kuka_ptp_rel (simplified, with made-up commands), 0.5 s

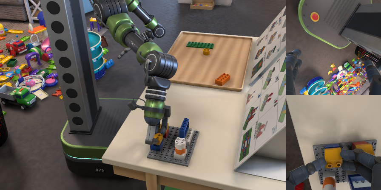R joints 54 32 54 -31 -62 -123, 402 -746 790, 1 4 -100, 21 98 4, 25, tips 0 -21 128, 12 21 130, -12 22 130. L joints 11 0 40 12 -108 18, 142 210 557, -50 -10 -86, -74 -47 48, 126, tips 0 75 145, 12 -74 147, -12 -74 147. Torso joints 635. Base. Camera 505 -1519 1478, -14 82 -56, 99 13 -6

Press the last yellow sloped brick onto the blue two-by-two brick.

R: PTP_REL {A1 -0.02, A2 0.54, A3 -2.26, A4 -0.66, A5 1.12, A6 1.46}
R: GRIP(10.1)
L: PTP_REL {A1 -0.04, A2 -0.01, A3 0.03, A4 0.04, A5 -0.01, A6 0.05}
